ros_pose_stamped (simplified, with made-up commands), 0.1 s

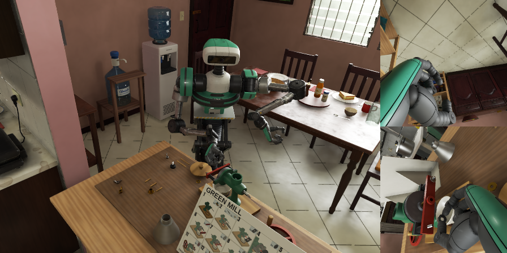R 594 -14 134, 81 58 -4, 53 -77 -36, 4, tips 18 32 107, 19 59 108, 6 45 64, -10 42 58, -22 41 52. L 394 374 181, 18 98 0, -15 3 99, 18, tips 17 -24 107, 17 -70 108, 6 -44 74, -9 -40 66, -21 -39 60. Base. Camera 1699 -208 1026, -85 2 -52, 0 100 4
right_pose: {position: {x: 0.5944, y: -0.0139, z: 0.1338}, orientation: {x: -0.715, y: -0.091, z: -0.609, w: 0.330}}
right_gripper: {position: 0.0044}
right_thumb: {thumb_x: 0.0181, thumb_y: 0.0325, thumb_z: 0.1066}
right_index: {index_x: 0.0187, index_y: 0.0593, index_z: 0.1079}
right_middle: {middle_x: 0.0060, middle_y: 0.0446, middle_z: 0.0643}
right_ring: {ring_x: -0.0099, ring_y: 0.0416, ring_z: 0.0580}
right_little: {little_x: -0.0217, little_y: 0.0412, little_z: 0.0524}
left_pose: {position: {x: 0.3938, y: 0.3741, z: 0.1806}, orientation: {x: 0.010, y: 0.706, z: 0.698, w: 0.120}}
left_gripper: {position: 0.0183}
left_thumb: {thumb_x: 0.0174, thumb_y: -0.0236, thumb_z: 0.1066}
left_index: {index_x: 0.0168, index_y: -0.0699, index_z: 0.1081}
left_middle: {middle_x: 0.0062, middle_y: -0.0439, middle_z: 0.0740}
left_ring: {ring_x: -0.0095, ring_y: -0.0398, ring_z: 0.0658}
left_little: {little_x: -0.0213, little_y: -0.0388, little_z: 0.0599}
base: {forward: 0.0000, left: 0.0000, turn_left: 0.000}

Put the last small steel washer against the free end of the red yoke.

right_pose: {position: {x: 0.5949, y: -0.0078, z: 0.1338}, orientation: {x: -0.709, y: -0.089, z: -0.615, w: 0.333}}
right_gripper: {position: 0.0003}
right_thumb: {thumb_x: 0.0184, thumb_y: 0.0359, thumb_z: 0.1050}
right_index: {index_x: 0.0194, index_y: 0.0555, index_z: 0.1066}
right_ring: {ring_x: -0.0099, ring_y: 0.0417, ring_z: 0.0577}
right_little: {little_x: -0.0212, little_y: 0.0404, little_z: 0.0522}
left_pose: {position: {x: 0.3938, y: 0.3734, z: 0.1803}, orientation: {x: 0.011, y: 0.706, z: 0.698, w: 0.120}}
left_gripper: {position: 0.0185}
left_index: {index_x: 0.0166, index_y: -0.0699, index_z: 0.1080}
left_middle: {middle_x: 0.0062, middle_y: -0.0440, middle_z: 0.0741}
left_ring: {ring_x: -0.0095, ring_y: -0.0398, ring_z: 0.0657}
left_little: {little_x: -0.0211, little_y: -0.0387, little_z: 0.0600}
